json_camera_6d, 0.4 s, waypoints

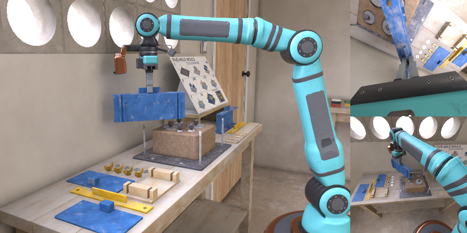R -93 -100 1118, 1 98 20, 24 19 -95, 6. Camera 385, -1 -98 -20
{"arm": {"position": [-0.093, -0.100, 1.118], "rotation": [0.971, -0.057, 0.231, 0.238, 0.191, -0.952], "gripper": 0.006}}

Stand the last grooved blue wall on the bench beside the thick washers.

{"arm": {"position": [-0.108, -0.044, 1.072], "rotation": [0.972, 0.037, -0.230, -0.233, 0.198, -0.952], "gripper": 0.000}}
